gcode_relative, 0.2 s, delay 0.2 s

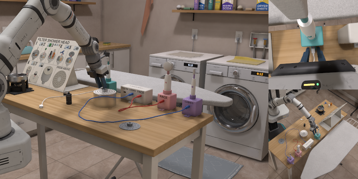R 691 300 53, 37 10 -93, 23 -97 -1, 25. Base. Camera -149 -1018 434, 61 76 -25, 78 -62 2

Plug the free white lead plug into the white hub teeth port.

G91 G1 X-28.8 Y-2.6 Z23.4 A0.1 B-0.1 C-2.0 S27.9
